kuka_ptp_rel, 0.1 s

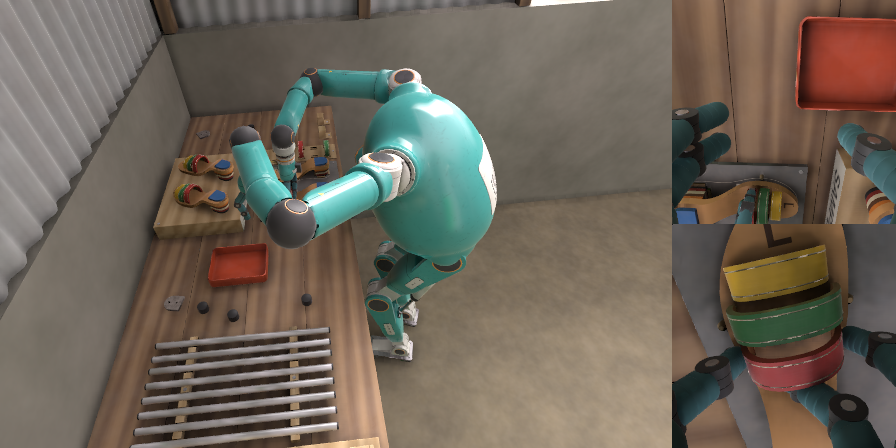R joints 109 32 -80 103 -93 84 -6, 412 41 51, 1 0 -100, 18 -98 0, 34, tips 0 -33 145, 12 44 146, -12 -8 143. L joints 117 98 -78 127 -70 90 74, 385 295 200, -1 0 -100, 95 32 -1, 73, tips 0 46 145, 12 -44 146, -12 -44 147. Torso joints 405. Base. Camera -45 1010 956, 21 -67 -71, -97 -25 -4

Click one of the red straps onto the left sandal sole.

R: PTP_REL {A1 -0.12, A2 -0.24, A3 -0.14, A4 -0.17, A5 -0.19, A6 -0.12, A7 0.06}
R: GRIP(17.9)
R: SET_thumb({thumb_x 0.0, thumb_y 7.0, thumb_z -3.3})
R: SET_index({index_x 0.0, index_y -6.0, index_z -1.8})
R: SET_middle({middle_x 0.0, middle_y -4.4, middle_z -3.5})
L: GRIP(72.6)
